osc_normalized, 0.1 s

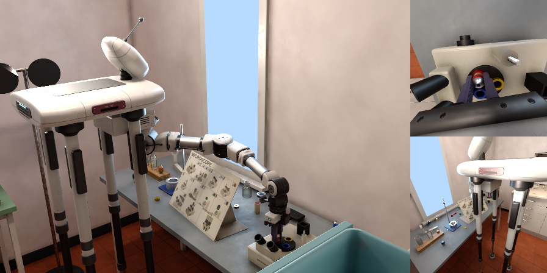R 444 -630 99, 0 0 -100, 99 14 0, 23. Base. Camera -631 -1577 1026, 58 75 -33, 78 -62 -3

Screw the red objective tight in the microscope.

[0.000, 0.000, 0.000, 0.000, 0.000, 0.000, 0.40, 0.000, 0.000, 0.000]
